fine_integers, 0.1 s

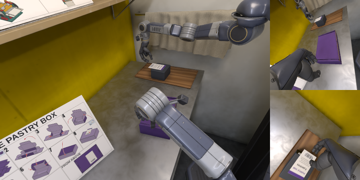R 509 -560 130, -52 26 -82, 73 -36 -58, 28, tips 15 25 125, 23 68 125, 7 69 126, -10 40 66, -21 39 60. L 489 73 164, 0 0 -100, -28 96 0, 31, tips 15 -24 124, 21 -70 126, 4 -70 126, -12 -70 122, -27 -73 109. Base. Camera 459 470 640, 15 -78 -61, -99 -9 -12
50906,-55990,13042,-21976,-13651,4304,2800,1517,2527,12470,2322,6804,12491,654,6851,12557,-954,4040,6609,-2136,3902,5976,48872,7258,16416,4422,-31067,-1,3113,1513,-2395,12385,2075,-7013,12550,418,-7004,12572,-1243,-7018,12200,-2717,-7297,10935,0,0,0

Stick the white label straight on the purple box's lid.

50735,-55847,11627,-21980,-13655,4303,2804,1534,2527,12475,2321,6816,12492,652,6779,12559,-955,4044,6617,-2118,3901,5984,48904,7249,16397,4423,-31061,2,3137,1542,-2282,12381,2075,-6999,12492,421,-6996,12576,-1245,-7011,12203,-2717,-7280,10934,-1,4,0
